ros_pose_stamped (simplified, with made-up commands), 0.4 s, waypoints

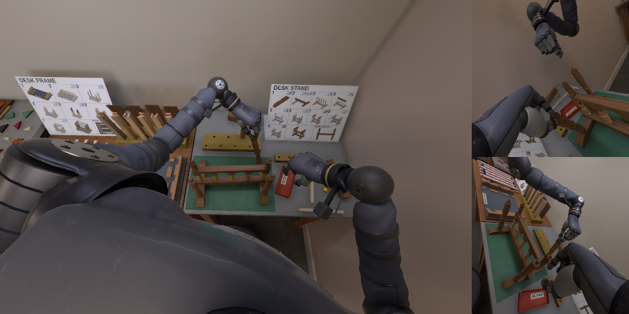R 361 -34 294, 4 9 -100, 40 91 9, 10, tips 15 29 124, 15 65 126, 6 44 74, -10 40 66, -21 39 59. L 489 150 237, -3 -34 -94, 7 94 -34, 1, tips 15 -35 124, 16 -57 125, 6 -45 62, -10 -43 56, -22 -41 51. Base. Head 27 62. Camera 107 30 801, 42 22 -88, 46 -89 0
right_pose: {position: {x: 0.3615, y: -0.0335, z: 0.2940}, orientation: {x: 0.206, y: 0.977, z: 0.046, w: 0.009}}
right_gripper: {position: 0.0100}
right_thumb: {thumb_x: 0.0152, thumb_y: 0.0295, thumb_z: 0.1243}
right_index: {index_x: 0.0149, index_y: 0.0650, index_z: 0.1259}
right_middle: {middle_x: 0.0065, middle_y: 0.0439, middle_z: 0.0737}
right_ring: {ring_x: -0.0096, ring_y: 0.0400, ring_z: 0.0663}
right_little: {little_x: -0.0211, little_y: 0.0393, little_z: 0.0591}
left_pose: {position: {x: 0.4892, y: 0.1502, z: 0.2371}, orientation: {x: -0.037, y: -0.985, z: 0.170, w: 0.007}}
left_gripper: {position: 0.0008}
left_thumb: {thumb_x: 0.0150, thumb_y: -0.0354, thumb_z: 0.1244}
left_index: {index_x: 0.0159, index_y: -0.0572, index_z: 0.1254}
left_middle: {middle_x: 0.0065, middle_y: -0.0452, middle_z: 0.0624}
left_ring: {ring_x: -0.0100, ring_y: -0.0430, ring_z: 0.0557}
left_little: {little_x: -0.0216, little_y: -0.0413, little_z: 0.0512}
base: {forward: 0.0000, left: 0.0000, turn_left: 0.000}
head: {pan: 0.477, tilt: 1.082}

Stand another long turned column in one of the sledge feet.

right_pose: {position: {x: 0.3618, y: -0.0341, z: 0.2939}, orientation: {x: 0.206, y: 0.977, z: 0.046, w: 0.009}}
right_gripper: {position: 0.0098}
right_thumb: {thumb_x: 0.0148, thumb_y: 0.0295, thumb_z: 0.1241}
right_index: {index_x: 0.0150, index_y: 0.0655, index_z: 0.1259}
right_middle: {middle_x: 0.0064, middle_y: 0.0439, middle_z: 0.0736}
right_ring: {ring_x: -0.0097, ring_y: 0.0399, ring_z: 0.0662}
right_little: {little_x: -0.0208, little_y: 0.0393, little_z: 0.0592}
left_pose: {position: {x: 0.4861, y: 0.1020, z: 0.2439}, orientation: {x: -0.038, y: -0.996, z: 0.077, w: 0.004}}
left_gripper: {position: 0.0000}
left_thumb: {thumb_x: 0.0158, thumb_y: -0.0446, thumb_z: 0.1217}
left_index: {index_x: 0.0173, index_y: -0.0482, index_z: 0.1226}
left_middle: {middle_x: 0.0064, middle_y: -0.0452, middle_z: 0.0623}
left_ring: {ring_x: -0.0101, ring_y: -0.0433, ring_z: 0.0554}
left_little: {little_x: -0.0213, little_y: -0.0413, little_z: 0.0512}
